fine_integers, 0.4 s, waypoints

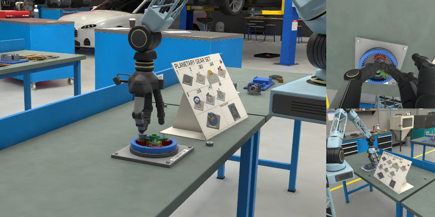R 548 337 952, 0 0 -100, 28 -96 0, 0, tips 0 -12 176, 30 93 177, 0 7 177, -30 93 177. Camera -345 1546 1351, 55 -81 -22, -82 -57 3
54806,33741,95229,31085,4483,47,0,0,-1169,17604,3034,9271,17687,0,716,17733,-3034,9304,17703

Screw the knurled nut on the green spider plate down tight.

54968,33858,95229,26583,16687,54,53,0,-957,17400,3034,10836,16921,0,386,17610,-3034,10871,16900
